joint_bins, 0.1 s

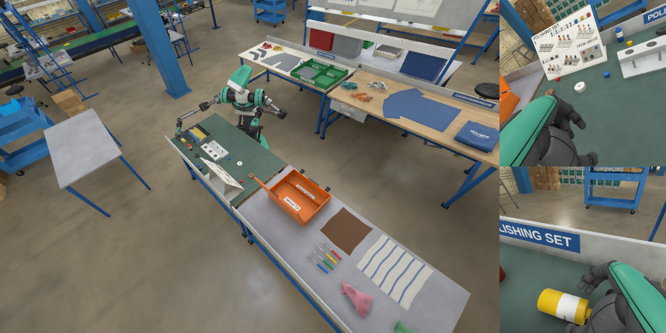R joints 49 63 -16 36 99 -57 -11, 561 -653 37, 30 50 -81, 86 -51 0, 52, tips 15 13 124, 24 80 125, 6 80 125, -10 40 66, -22 39 60. L joints 33 59 -4 136 63 -85 38, 450 203 183, 6 -19 -98, -98 19 -9, 23, tips 15 -21 124, 15 -73 125, 6 -43 74, -10 -40 66, -21 -39 60. Torso joints 197. Base. Camera 2037 787 1656, -58 -25 -78, -26 96 -12

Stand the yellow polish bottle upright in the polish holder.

125 128 129 131 129 129 129 139 128 128 128 128 128 128 128 128 128 128 128 128 128 128 128 128 128 128 128 128 128 128 59 128 128 128 128 128 128 128 128 128 128 128 128 128 128 128 128 128 128 128
